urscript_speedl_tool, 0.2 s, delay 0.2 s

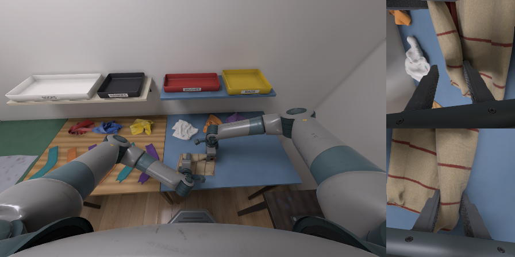R 95 791 381, -3 100 -3, -1 3 100, 36. L -30 771 360, 3 61 79, -1 79 -61, 47. Base. Head 0 52. Camera 807, 0 79 62, 100 0 0

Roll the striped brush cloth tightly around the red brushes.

speedl(in_tool([0.000, 0.000, 0.000, 0.00, 0.00, 0.00]), a=5) # right
rq_move(188) # right
speedl(in_tool([-0.003, 0.001, -0.007, -0.22, 0.03, -0.04]), a=5) # left
rq_move(154) # left
set_base([0.000, 0.000, 0.00])
set_head([0.00, 0.00])
